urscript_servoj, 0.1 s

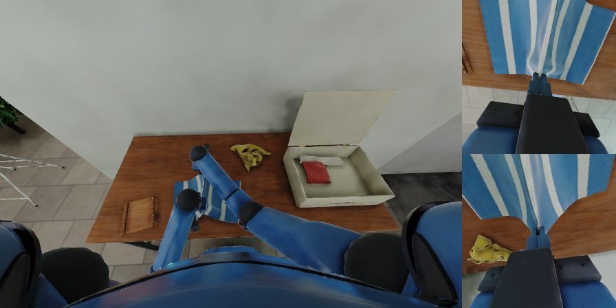R joints -39 29 73 -7 -93 -139, 538 117 138, 21 1 -98, 5 100 2, 4. L joints -21 -17 133 -5 -104 16, 344 134 149, 22 0 -97, -6 -100 -2, 4. Torso joints 756. Base. Camera 104 -3 873, 60 -3 -80, -4 -100 0
servoj([-0.6783, 0.5137, 1.2818, -0.1270, -1.6272, -2.4303]) # right
rq_move(243) # right
servoj([-0.3678, -0.3033, 2.3213, -0.0867, -1.8071, 0.2740]) # left
rq_move(244) # left
set_torso([0.756])
set_base([0.000, 0.000, 0.0000])

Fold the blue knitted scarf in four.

servoj([-0.6880, 0.5365, 1.3077, -0.1573, -1.6429, -2.3944]) # right
rq_move(255) # right
servoj([-0.3083, -0.2919, 2.3803, -0.0857, -1.8302, 0.1753]) # left
rq_move(255) # left
set_base([0.000, 0.000, -0.0001])
